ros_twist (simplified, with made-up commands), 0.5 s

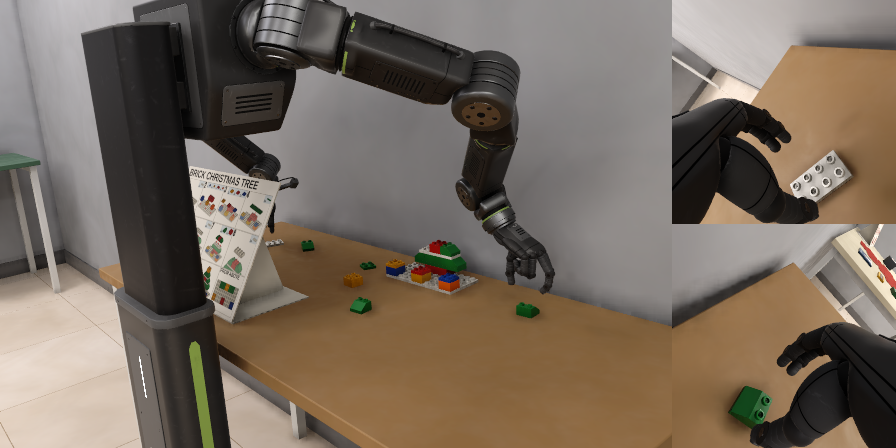R 472 -339 63, 0 1 -100, 11 -99 -1, 56, tips 12 5 105, 20 74 105, 6 73 106, -8 33 55, -18 32 50. L 406 483 55, -1 -1 -100, -35 -94 2, 56, tips 13 -5 105, 20 -73 106, 5 -73 106, -8 -34 56, -18 -33 50. Base. Camera -491 -1044 506, 58 78 -25, 79 -61 -8

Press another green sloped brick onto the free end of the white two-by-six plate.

right_twist: {linear: {x: -0.001, y: 0.000, z: 0.000}, angular: {x: 0.00, y: 0.00, z: 0.00}}
right_gripper: {position: 0.056}
right_thumb: {thumb_x: 0.000, thumb_y: 0.000, thumb_z: 0.000}
right_index: {index_x: 0.000, index_y: 0.000, index_z: 0.000}
right_middle: {middle_x: 0.000, middle_y: 0.000, middle_z: 0.000}
right_ring: {ring_x: 0.000, ring_y: 0.000, ring_z: 0.000}
right_little: {little_x: 0.000, little_y: 0.000, little_z: 0.000}
left_twist: {linear: {x: 0.000, y: 0.000, z: -0.001}, angular: {x: 0.00, y: 0.00, z: 0.01}}
left_gripper: {position: 0.056}
left_thumb: {thumb_x: 0.000, thumb_y: 0.000, thumb_z: 0.000}
left_index: {index_x: 0.000, index_y: 0.000, index_z: 0.000}
left_middle: {middle_x: 0.000, middle_y: 0.000, middle_z: 0.000}
left_ring: {ring_x: 0.000, ring_y: 0.000, ring_z: 0.000}
left_little: {little_x: 0.000, little_y: 0.000, little_z: 0.000}
cmd_vel: {linear: {x: 0.000, y: 0.000}, angular: {z: 0.000}}
